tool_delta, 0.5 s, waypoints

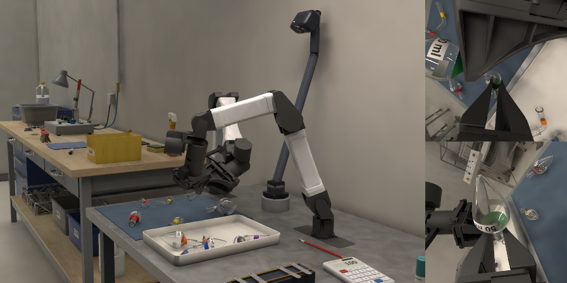R -50 334 1482, -66 29 -69, -27 77 58, 18. L -40 360 1445, -17 90 39, 70 39 -60, 12. Camera 1331, 0 14 99, 100 -1 0

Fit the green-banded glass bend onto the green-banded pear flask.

R500500500500500500527 L500500500500500500495
